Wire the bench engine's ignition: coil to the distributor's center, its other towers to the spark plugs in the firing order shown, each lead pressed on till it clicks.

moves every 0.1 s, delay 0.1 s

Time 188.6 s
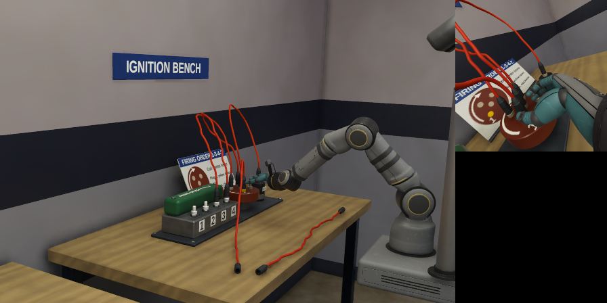C509 R525605723412531535536498593038t513515605i518565605m503567605e606545644

R518508448505486483500m500499500
R507509442505485484500t499499500
R500510439505484485500
R494509439506483486500
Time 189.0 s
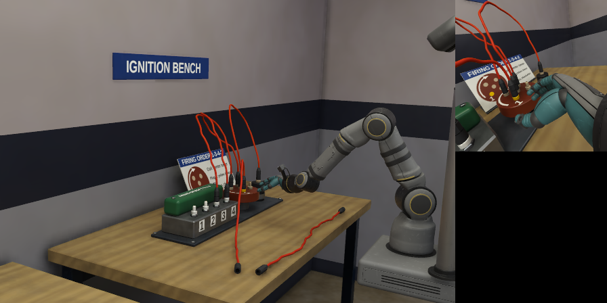C509 R533607706414546523520487597042t513512605i518567605m503567605e617537640

R491508439506482487500
R488507439505481488500
R487506440505480490500
R486506441505479491500
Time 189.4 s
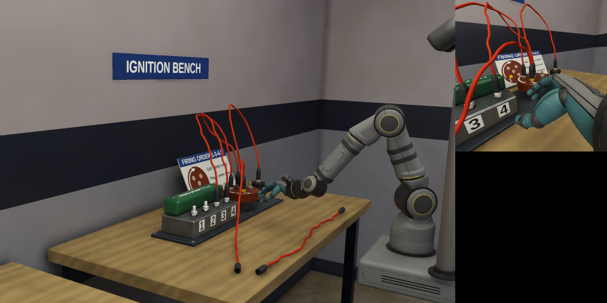C509 R532611684419558510496478597042t512512605i518567605m503567605e623535636

R485505442505479492500
R484505443504479492500
R484504445504479492500
R484504447504479493500
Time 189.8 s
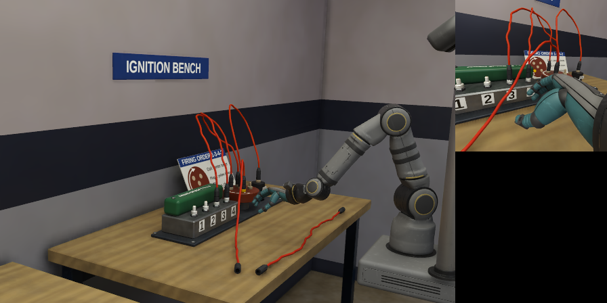C509 R527613662425566494470473591042t512512605i518567605m503567605e625534633

R484503448505479494500
R485503449505479494500
R485503450504479493500
R485502451504479493500
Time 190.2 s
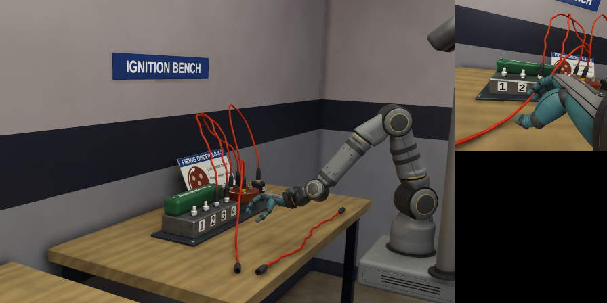C509 R523615643434573481446471579042t512512605i518567605m503567605e624534631

R485502452505479493500
R485502453505479493500
R486502453505479493500e491504491
R487503454505479493500
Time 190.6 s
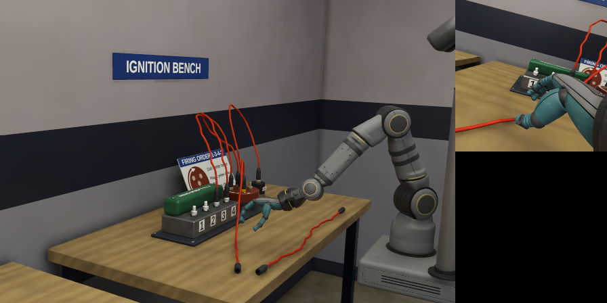C509 R518616625447579470425472560042t512512605i518567605m503567605e622535630

R487502455506479492500
R487503456506480492500
R488504457507480491500
R489505458507481491500
